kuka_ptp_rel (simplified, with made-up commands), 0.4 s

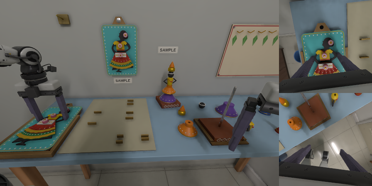R joints 118 26 -92 90 -64 100 -114, 440 -95 95, 0 0 -100, 0 -100 0, 128. L joints 32 132 -46 102 -57 79 23, 233 590 26, 0 0 -100, 66 -75 0, 98. Torso joints 117. Base. Head 36 26. Camera 144 54 334, 73 53 -44, 59 -81 0

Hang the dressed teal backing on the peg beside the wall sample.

L: PTP_REL {A1 -0.03, A2 1.11, A3 2.31, A4 -1.37, A5 1.23, A6 2.40, A7 -0.61}
L: GRIP(88.3)
